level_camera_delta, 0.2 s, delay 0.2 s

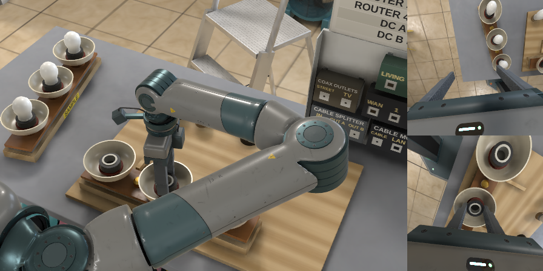R -91 953 836, 0 100 0, 17 0 98, 49. L -591 712 1193, 0 100 0, 90 0 -43, 128. Base. Camera 1917, 0 70 72, 100 1 0

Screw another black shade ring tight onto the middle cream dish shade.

R500500500500466500515 B500500500
